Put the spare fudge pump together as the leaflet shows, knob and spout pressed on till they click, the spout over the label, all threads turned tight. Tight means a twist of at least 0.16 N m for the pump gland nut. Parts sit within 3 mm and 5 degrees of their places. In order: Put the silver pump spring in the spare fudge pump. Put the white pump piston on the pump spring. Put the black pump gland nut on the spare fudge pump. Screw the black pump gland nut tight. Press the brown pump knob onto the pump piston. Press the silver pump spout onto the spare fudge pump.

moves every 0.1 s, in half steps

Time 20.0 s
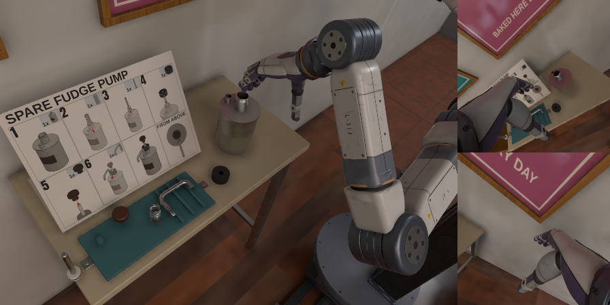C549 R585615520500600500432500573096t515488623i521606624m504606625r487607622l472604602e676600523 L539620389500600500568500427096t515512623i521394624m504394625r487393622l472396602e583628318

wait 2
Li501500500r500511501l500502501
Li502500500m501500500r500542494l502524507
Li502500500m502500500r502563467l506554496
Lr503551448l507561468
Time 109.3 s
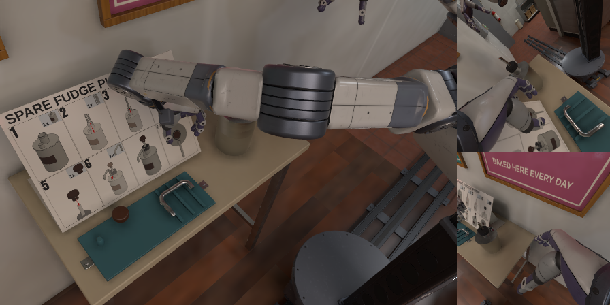C549 R592615478481588458417508555096t515488623i521606624m504606625r487607622l472604602e694611497 L492659392500600500421500438053t515487624i524419625m507419625r490460566l479461560e533582342

L455550450500422500500e520524452
L455550450499420502500e524524450
L455550450499420502500e525524451
L457550451499422502500e526526454
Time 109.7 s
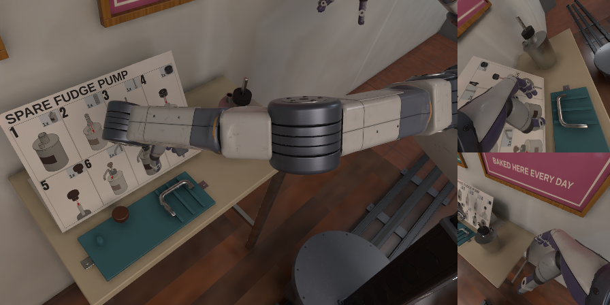C549 R592615478481589458417508555096t515488623i521606624m504606625r487607622l472604602e694611497 L482670382501600500467500406053t515487624i524419625m507419625r490460566l479461560e537587332

L455548450499420502500e526530454
L454546449499420502500e527534455
L452544447499420502500e526536460
L454542446499422502500e524534466
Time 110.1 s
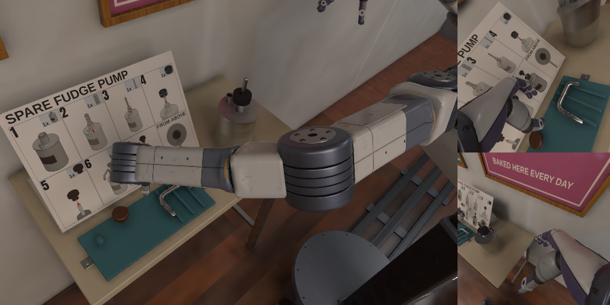C549 R592615478481589458417508555096t515488623i521606624m504606625r487607622l472604602e694611497 L472679372501600500524499403053t515487624i524419625m507419625r490460566l479461560e542594324

L454538446499424502500e521528473
L455530450499430502500e514512485
L459520458499440502500e501500498
L470514467498454503500e498490503
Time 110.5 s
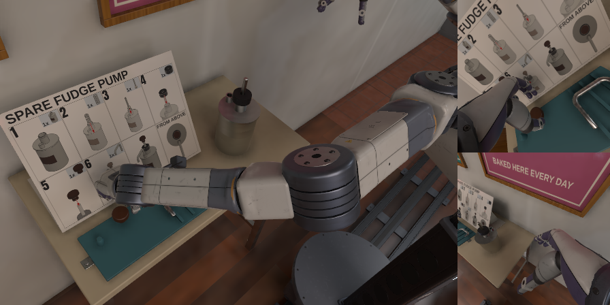C549 R592615478481589458417508555096t515488623i521606624m504606625r487607622l472604602e694611497 L463686362501600500568499427053t515487624i524419625m507419625r490460566l479461560e544598321

L479508478498470503500
L488504486499482502500
L493502492500490500500
L495500496500494500500
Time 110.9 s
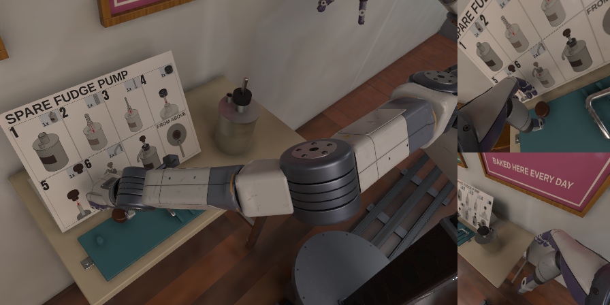C549 R592615478481589458417508555096t515488623i521606624m504606625r487607622l472604602e694611497 L460687359500600500579500439053t515487624i524419625m507419625r490460566l479461560e544596322

hold
hold
hold
hold
L503510500499500502500
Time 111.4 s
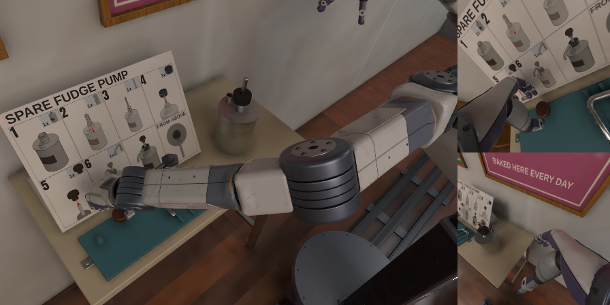C549 R592615478481589458417508555096t515488623i521606624m504606625r487607622l472604602e694611497 L459687359500600500580500440053t515487624i524419625m507419625r490460566l479461560e543596322

L503520500
L502530501
L500534500
L500526497
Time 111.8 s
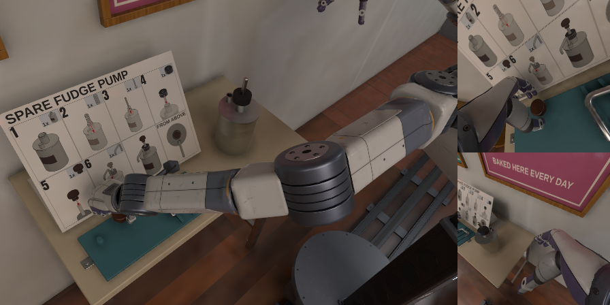C549 R592615478481589458417508555096t515488623i521606624m504606625r487607622l472604602e694611497 L460693359500600500580500440053t515487624i524419625m507419625r490460566l479461560e543599323

L500514497
L500504500
hold
hold
Lt500495500i500505500m500505500
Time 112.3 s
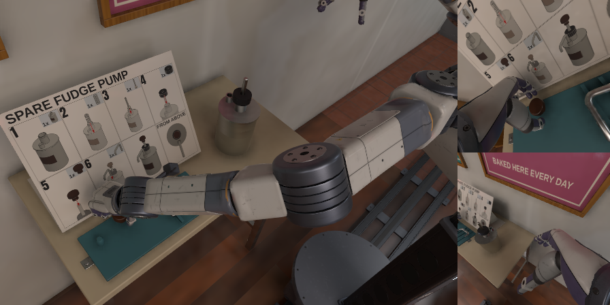C549 R592615478481589458417508555096t515488623i521606624m504606625r487607622l472604602e694611497 L460694358500600500580500440053t515487624i524419625m507419625r490460566l479461560e542600323

hold
Lt500495500i500505500m500505500
Lt500496500i500505500m500505500
Lt500496500i500505500m500505500
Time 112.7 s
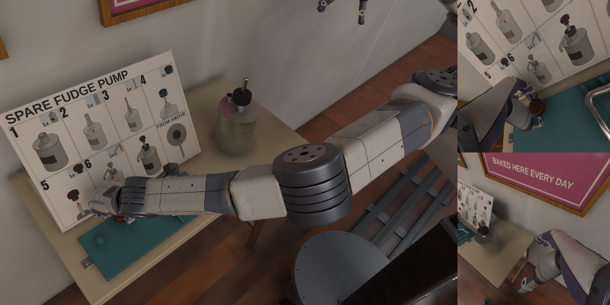C549 R592615478481589458417508555096t515488623i521606624m504606625r487607622l472604602e694611497 L460694358500600500580500440041t515482624i524425625m506425625r490460566l479461560e542600323

Lt500496500i500505500m500505500
Lt500496500i500505500m500505500
Lt500501500i500502500m500505500
Lt500501500i500499500m500502500
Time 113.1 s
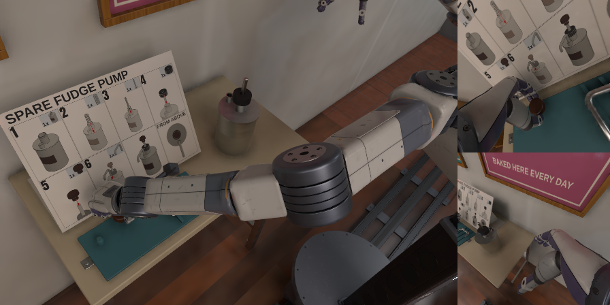C549 R592615478481589458417508555096t515488623i521606624m504606625r487607622l472604602e694611497 L460694359500600500580500440035t515481625i524430626m506431626r490460566l479461560e542600323

Lt501488498i499505499m500504499r500500498l500500499
Lt502474493i499511497m499509496r500500497l501500497
Lt502474493i499512497m499510496
L500492500t501478494r500500497l501499497
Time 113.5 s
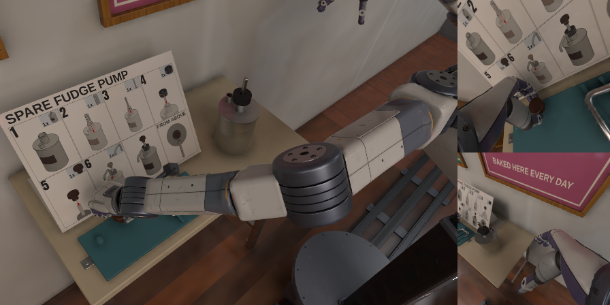C549 R592615478481589458417508555096t515488623i521606624m504606625r487607622l472604602e694611497 L460694358500600500580500440031t515477624i524430625m506431625r490460564l479461558e542600323

L500476500t502477494i498513497m500511496r500500497l501500497
L500464500
L502462501t502476493m500512496r500500497l500500498
L500468500t502475493l500500498
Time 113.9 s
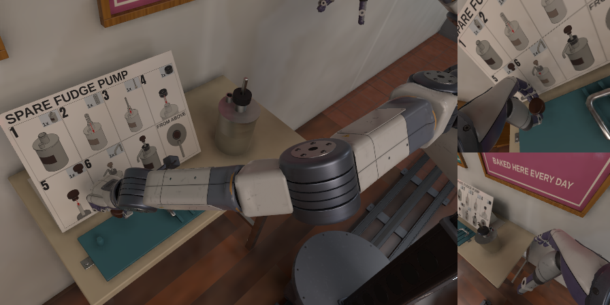C549 R592615478481589458417508555096t515488623i521606624m504606625r487607622l472604602e694611497 L460687359500600500580500440031t515477624i524431625m506431625r490460560l479460554e544596322

L500480500i498513496r500499497l500500498
Lt503474492i498514496l500499498
L500498500t503473492m500513495r500499498l500499498
Lr500499498
